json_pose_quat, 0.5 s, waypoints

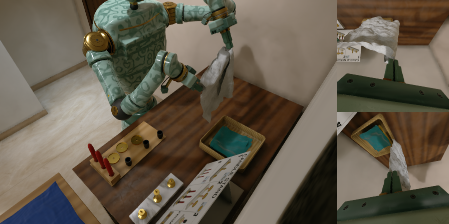R 523 -76 335, 29 59 -75, -95 26 -17, 2. L 516 146 432, 54 -4 -84, 22 97 9, 2. Base. Camera 897 -651 897, -48 50 -72, 74 67 -2
{"right": {"position": [0.523, -0.076, 0.335], "rotation": [0.321, -0.592, 0.725, 0.146], "gripper": 0.002}, "left": {"position": [0.516, 0.146, 0.432], "rotation": [0.283, 0.119, 0.952, 0.012], "gripper": 0.002}, "base": [0.000, 0.000, 0.000]}

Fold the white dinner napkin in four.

{"right": {"position": [0.519, -0.102, 0.377], "rotation": [0.288, -0.634, 0.717, 0.026], "gripper": 0.005}, "left": {"position": [0.513, 0.139, 0.393], "rotation": [0.273, 0.239, 0.931, 0.025]}}
